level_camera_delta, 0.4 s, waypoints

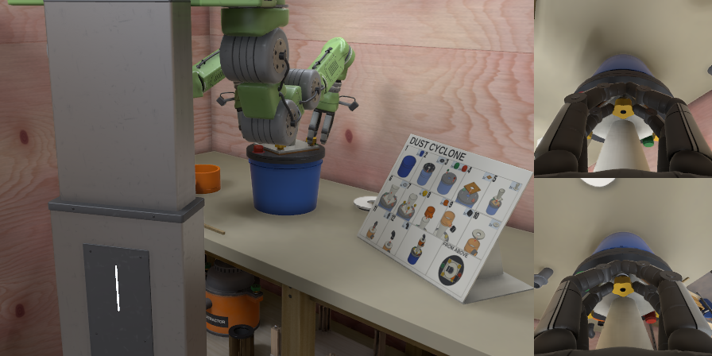R 148 387 1824, -20 98 4, -22 0 -97, 0, tips 18 -7 141, 18 4 140, -18 20 146, -18 -21 146. L -36 387 1866, 19 98 -5, 23 1 97, 0, tips 18 8 141, 18 -3 139, -18 -19 146, -18 21 146. Base. Camera 594, 0 27 96, 100 0 0

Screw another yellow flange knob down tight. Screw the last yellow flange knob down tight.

R493500489500590500506t500491503i500510504m500492498r500509498 L508499511500586499509t500509503i500488505m500507498r500492498 B500500499
